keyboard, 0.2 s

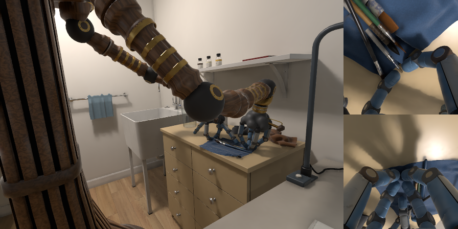R 359 326 801, -12 97 21, -95 -17 25, 12, tips 0 -16 179, 15 0 179, 0 16 179, -15 0 179. L 223 347 977, 0 100 0, -76 0 -65, 11, tips 0 15 163, 146 0 157, 0 -15 163, -145 0 158. Base. Camera 494, -1 18 98, 100 7 0

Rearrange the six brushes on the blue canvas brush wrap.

R> z3 L> x9 thumb 0 -4 -1 middle 0 5 -1
